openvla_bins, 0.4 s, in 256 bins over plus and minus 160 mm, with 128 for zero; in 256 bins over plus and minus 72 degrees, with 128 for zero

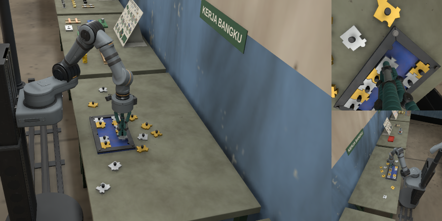R -210 106 1800, -7 85 52, 13 53 -84, 12. Base. Camera 1074, 6 -85 -52

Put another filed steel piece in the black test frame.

127 136 133 128 128 128 0 128 128 128
